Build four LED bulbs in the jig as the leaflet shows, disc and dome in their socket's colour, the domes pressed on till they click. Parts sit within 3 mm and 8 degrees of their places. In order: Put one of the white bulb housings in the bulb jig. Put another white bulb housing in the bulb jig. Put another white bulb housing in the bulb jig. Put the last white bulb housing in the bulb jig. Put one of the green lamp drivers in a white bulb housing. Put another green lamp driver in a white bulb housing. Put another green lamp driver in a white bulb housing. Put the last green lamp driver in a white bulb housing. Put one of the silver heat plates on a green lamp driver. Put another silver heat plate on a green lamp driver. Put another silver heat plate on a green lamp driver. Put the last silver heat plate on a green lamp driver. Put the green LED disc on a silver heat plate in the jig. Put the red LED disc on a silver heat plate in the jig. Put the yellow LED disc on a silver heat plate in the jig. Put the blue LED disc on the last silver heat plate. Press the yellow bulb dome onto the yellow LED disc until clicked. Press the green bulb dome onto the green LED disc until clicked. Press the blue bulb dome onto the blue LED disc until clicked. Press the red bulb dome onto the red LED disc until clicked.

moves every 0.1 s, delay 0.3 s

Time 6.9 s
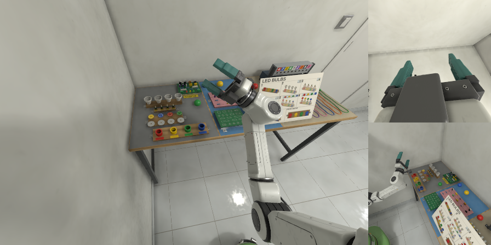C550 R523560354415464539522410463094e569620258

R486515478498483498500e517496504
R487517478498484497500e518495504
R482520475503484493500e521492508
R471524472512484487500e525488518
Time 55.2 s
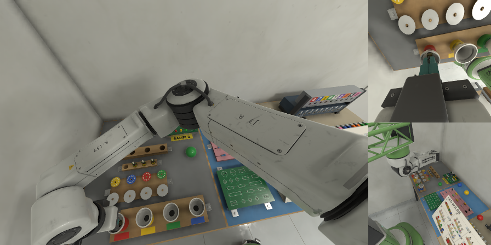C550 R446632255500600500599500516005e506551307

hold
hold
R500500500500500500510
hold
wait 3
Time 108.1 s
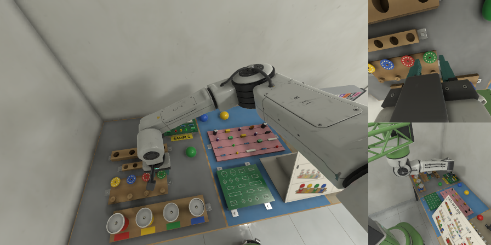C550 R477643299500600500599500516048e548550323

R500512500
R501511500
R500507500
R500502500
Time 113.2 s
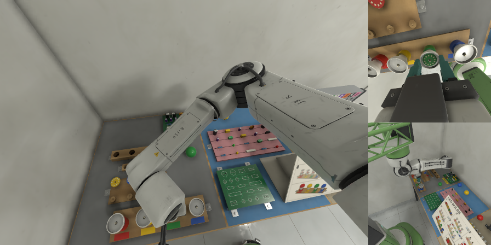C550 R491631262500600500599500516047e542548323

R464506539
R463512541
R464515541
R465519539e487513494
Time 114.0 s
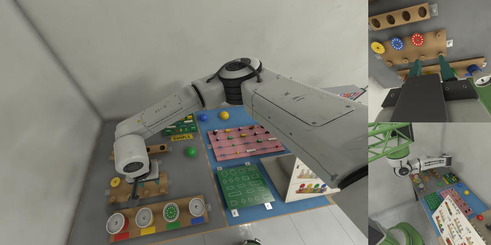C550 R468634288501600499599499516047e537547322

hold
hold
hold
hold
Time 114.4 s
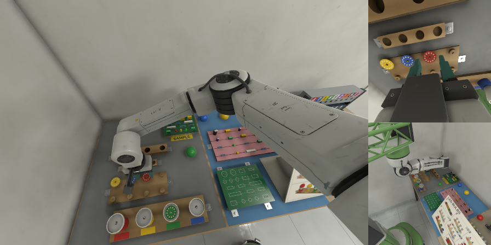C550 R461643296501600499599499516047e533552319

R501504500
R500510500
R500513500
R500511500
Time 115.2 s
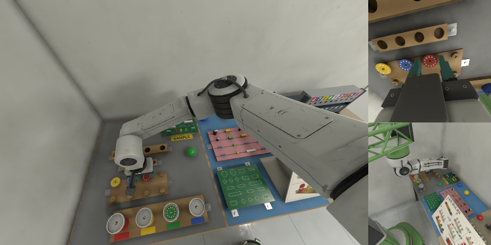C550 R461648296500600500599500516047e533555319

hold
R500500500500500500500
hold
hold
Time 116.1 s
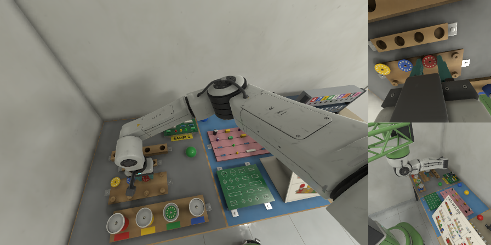C550 R461648296500600500599500516039e532555318

R500492500
R500483499
R498472492
R495466483
R489466470
R486472459
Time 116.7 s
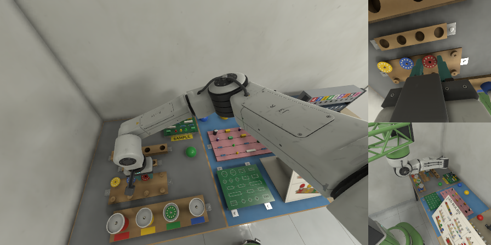C550 R461645296500600500599500516038e533553319

R484480451e470497489
R483486449
R482491447
R482494449
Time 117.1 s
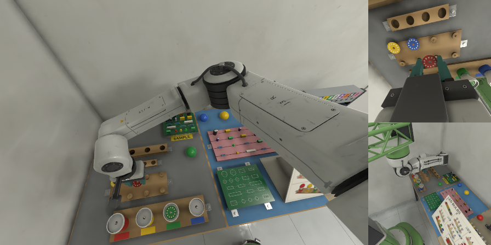C550 R457632284500600500599500516038e526546319

R486499459
R491503472
R496503486
R498501495
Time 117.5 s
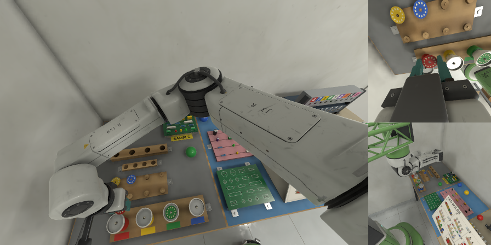C550 R449627262500600500599500516038e511546311

hold
hold
hold
R501503500
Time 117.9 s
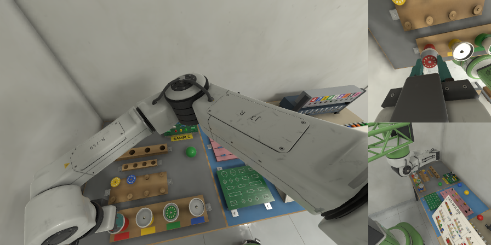C550 R446628255500600500599500516038e506548308

R500507500
R500509500
R500508500
hold
R500501500
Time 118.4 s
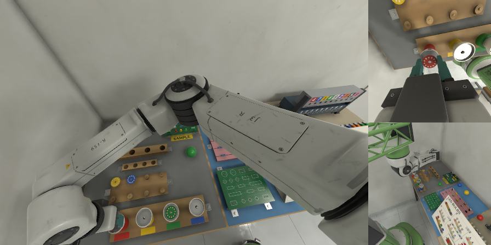C550 R446630255500600500599500516038e506548307

hold
hold
R500500500500500500509
hold
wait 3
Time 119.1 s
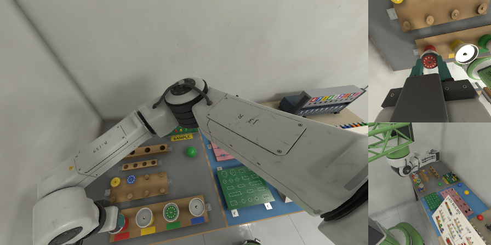C550 R446632255500600500599500516038e506550307

hold
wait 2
R500494499
R499489502
R494489512
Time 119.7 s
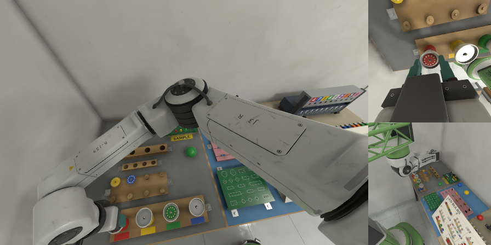C550 R446632255500600500599500516047e506550307

R488493525
R482500536
R479507543
R478512545
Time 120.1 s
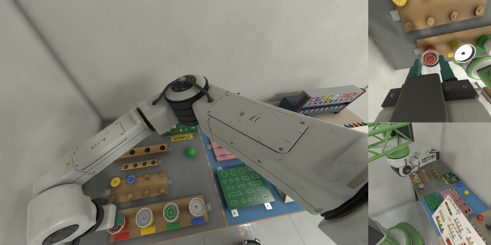C550 R445629256500600500599500516047e506548308

R477515544500500501500
R478519542
R481523538
R487523527
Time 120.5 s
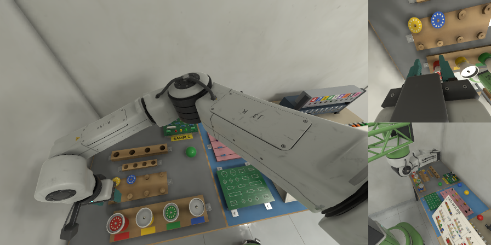C550 R437631274501600500599499516047e508548309

R492520514
R497512505
R499504501
hold
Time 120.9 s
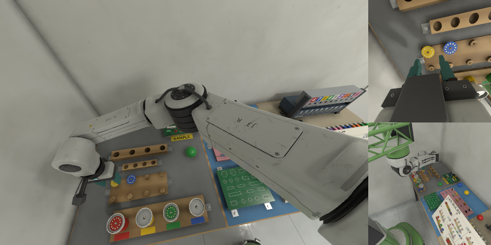C550 R429640289500600500599500516047e505553305

hold
hold
hold
R500505500
R500510499
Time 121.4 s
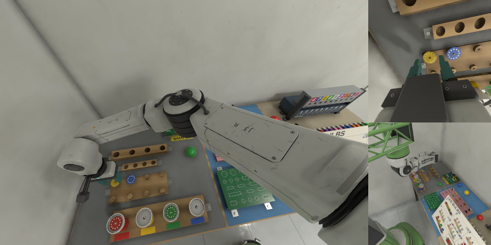C550 R428643290500600500599500516047e505555304

R500512499
R500510500
R500507501
hold
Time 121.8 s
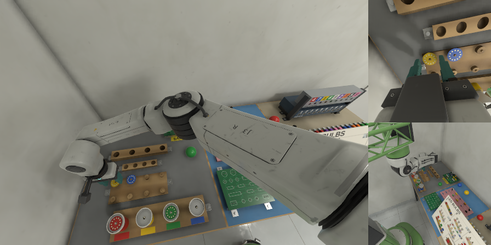C550 R428646290500600500599500516047e504556303

hold
R501499499500500500489
hold
hold
hold
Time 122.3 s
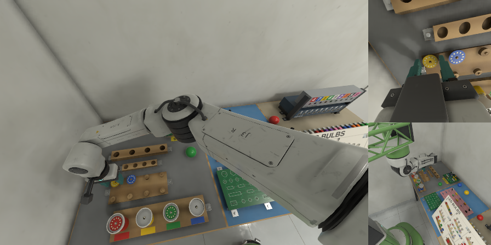C550 R428648290500600500599500516047e504558302

hold
hold
R500500500500500500497
hold
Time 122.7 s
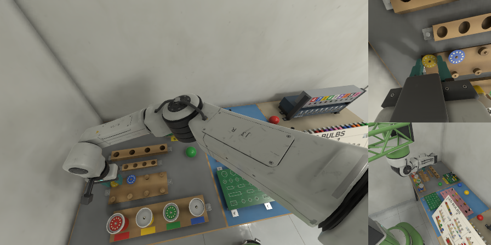C550 R428648290500600500599500516038e504558302

hold
R500492500
R501483499
R506472496
R512467491e512484515
R523468482e518485518
R532473474
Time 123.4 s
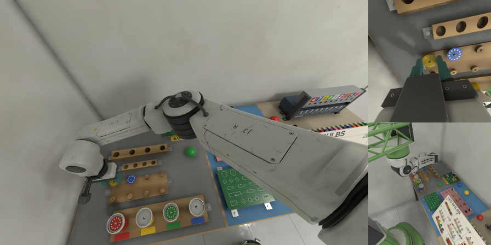C550 R429644290500600500599500516038e504556304

R538479470
R540485469
R541490468
R542492466
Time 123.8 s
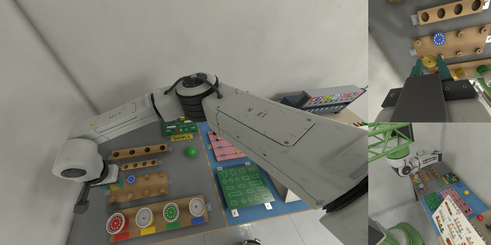C550 R439631281499600500599501516038e512549311

R542495467
R540498469e511503504
R532502475
R522505482
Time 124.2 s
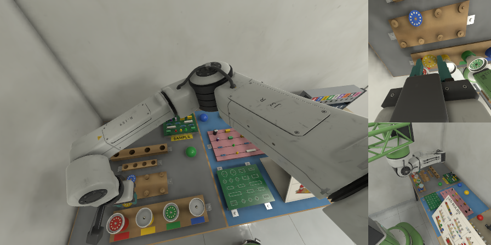C550 R454627270499600500599501516038e519545316

R511504491
hold
hold
hold
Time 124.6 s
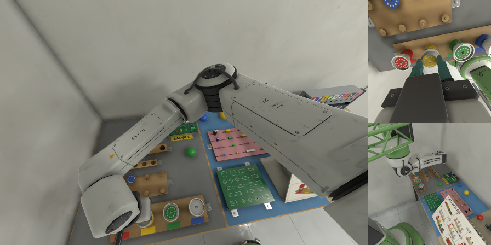C550 R469628258499600500599501516038e523547317

hold
R500504499
R500507499
R500509499
R500508500
R501505500
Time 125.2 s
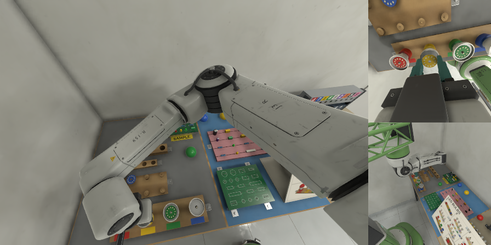C550 R469629258500600500599500516038e523547317

hold
hold
hold
R500500500500500499509
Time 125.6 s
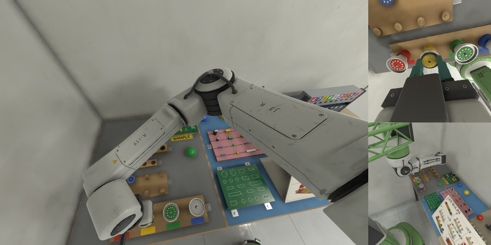C550 R469632258500600500599500516038e523549316

hold
R500500500500500500500
hold
hold
hold
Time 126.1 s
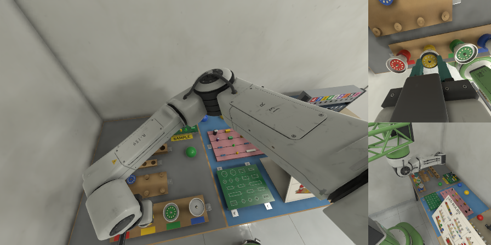C550 R469632258500600500599500516039e522549316

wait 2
R500494500
R499489502
R492488512
R483493524
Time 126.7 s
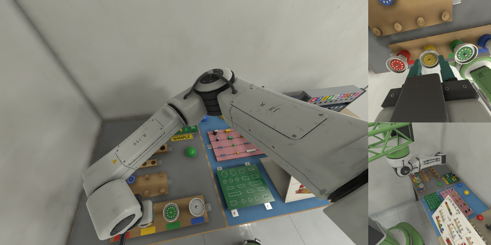C550 R469632258500600500599500516047e522549316

R475500535
R471507540
R470512543e499507498
R470515543
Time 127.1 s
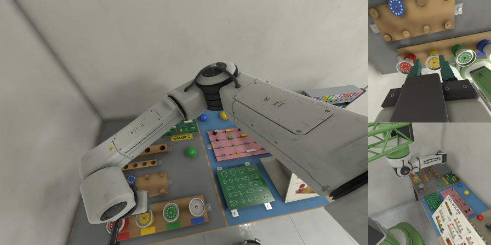C550 R464628265500600500599500516047e523546318

R472519541
R474522537
R481523526
R489521515
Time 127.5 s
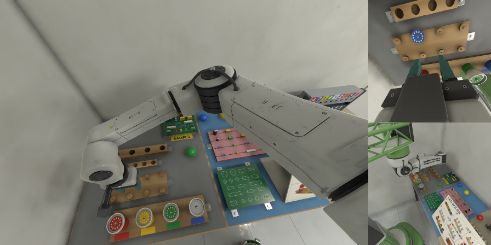C550 R451633283501600500599499516047e523548317

R496513506
hold
R500500500
hold
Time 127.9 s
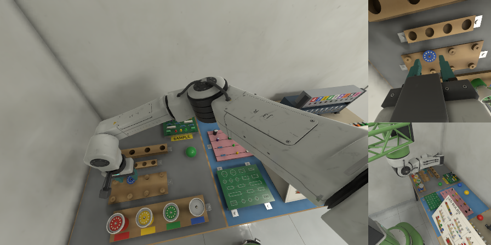C550 R445643293501600500599500516047e519553314

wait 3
R500505499
R500510499
R500512499
R500511500
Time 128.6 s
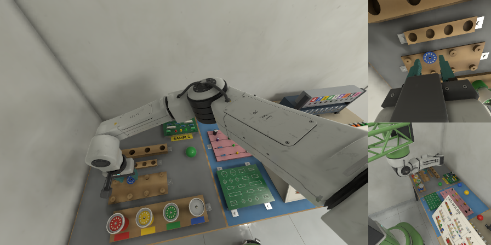C550 R445643293500600500599500516047e519554313

R500507500
hold
hold
R501499500500500500489
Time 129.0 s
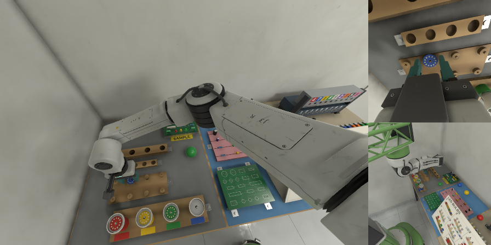C550 R444648293500600500599500516047e518556312

hold
R500500500
hold
hold
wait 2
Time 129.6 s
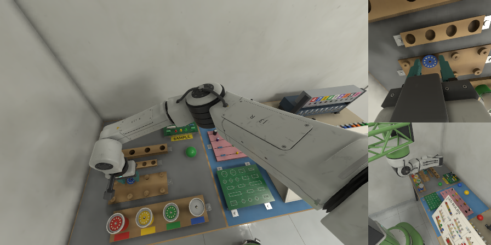C550 R445648293500600500599500516047e518556312

R500499500500500500497
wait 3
R500492500
R501483499
R507473497
R516468494
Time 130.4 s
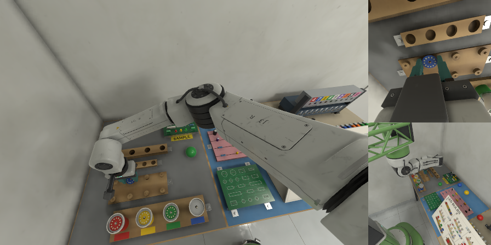C550 R444648293500600500599500516038e518556312

R528468489
R538473485e530485516
R544479482
R547485481
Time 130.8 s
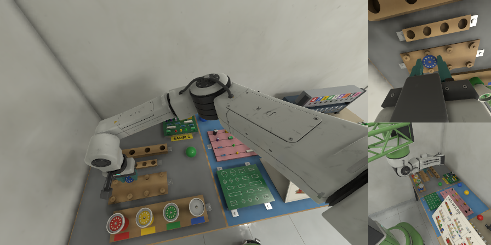C550 R448638292500600500599500516038e521550316

R549489481
R550491480
R549493480
R549495480
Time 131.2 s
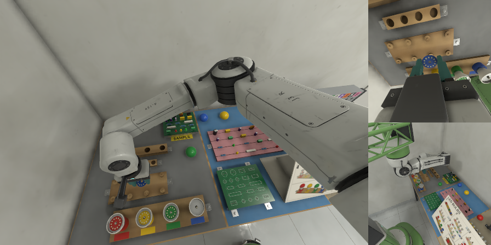C550 R465629285500600500599500516038e534544322

R549497480e530500503
R550498480e531501502
R549500480e530502501
R546502481500500500500
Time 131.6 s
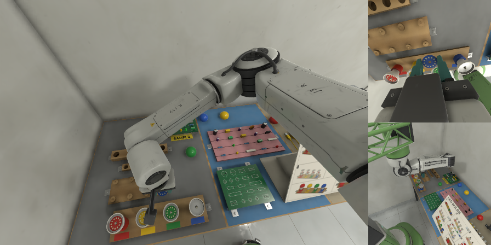C550 R486626277500600500599500516038e548541325

R536506485
R524508490
R512505495
hold
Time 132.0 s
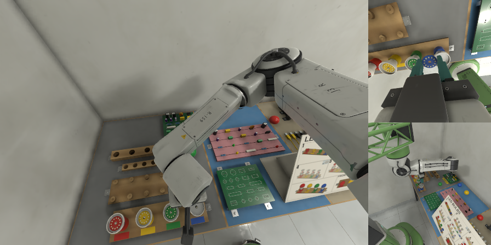C550 R506626268500600500599500516038e561541325

hold
R500500500
hold
hold
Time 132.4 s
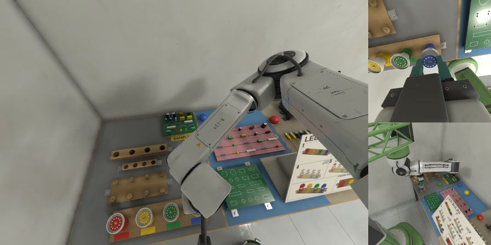C550 R513628265500600500599500516038e564543325

R500504500
R500507500
R500509500
R500508500
R500505500
hold
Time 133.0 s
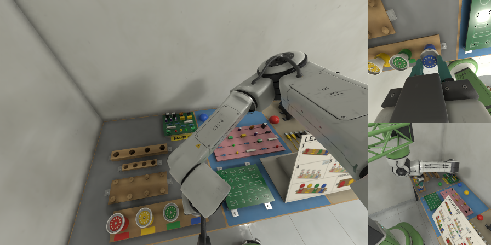C550 R513629266500600500599500516038e564544325

hold
R500500500500500500509
hold
hold
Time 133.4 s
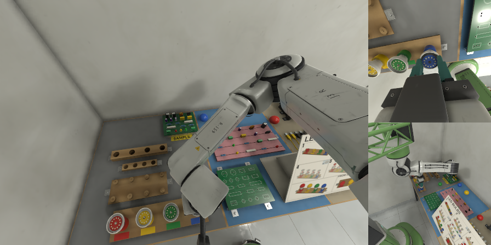C550 R513632266500600500599500516038e564545325

hold
hold
hold
hold
hold
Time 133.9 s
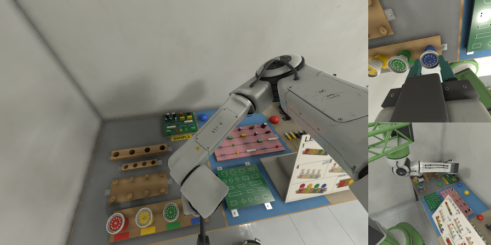C550 R513632266500600500599500516047e564545325

R500494500
R501487501
R504481510500501500500
R509479521500503500518
R515483534500504500500e541469497
R518488543500505500500e550469493
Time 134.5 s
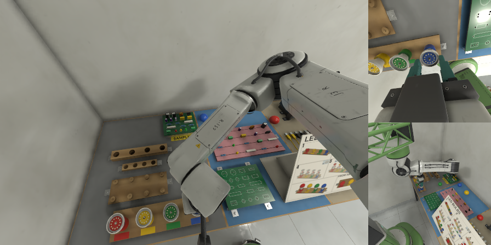C550 R513628266500600500599500516047e564543325

R520492549500506500500e551470490
R521495550500506500500e545475486
R521498550500506500500e539480485
R520500549500506500500e536486485
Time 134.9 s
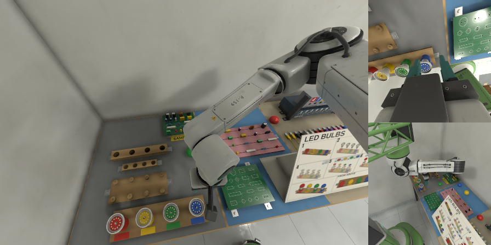C550 R520622282500600500600500510054e580531324

R521501549500507500500e529489486
R521501549500508500500e525492487
R521501550500508500500e519495489
R520503549500507500500e518501490
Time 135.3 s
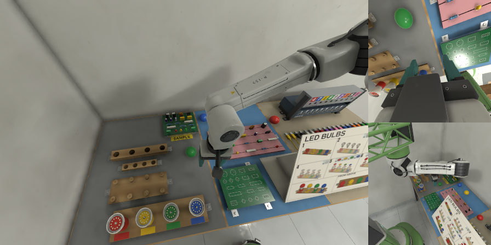C550 R529621303500600500600500501065e598522318

R521503550501507500500
R521504549501507500500
R520504549501507500500
R520505549500508500500
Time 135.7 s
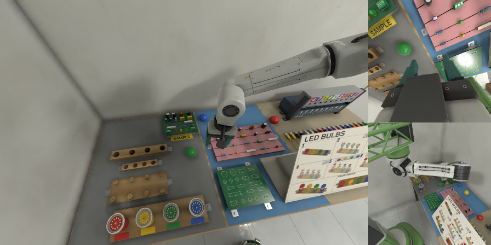C550 R538622324500600499599500489065e607520313

R521506549500508500500
R521507549501507500500
R520508549501506500500
R520509549500506500500
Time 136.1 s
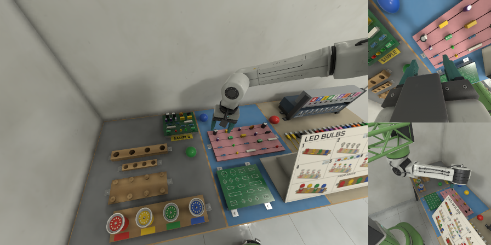C550 R547624345500600499598500478065e610523311

R520510549500505500500
R520512548501505500500
R519516546501504499500
R517518543
